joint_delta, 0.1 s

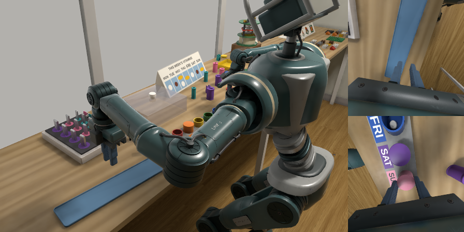R joints 78 65 -84 133 -97 90 -23, 331 -236 63, 0 -1 -100, 100 -1 0, 44. L joints 88 103 -78 109 -86 99 -84, 299 520 153, 1 0 -100, -100 2 -1, 21. Torso joints 308. Base. Camera -292 900 685, 58 -65 -50, -74 -67 0

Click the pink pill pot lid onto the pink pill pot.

R500499500502499500502512 L500500499500500499500500 B500500500
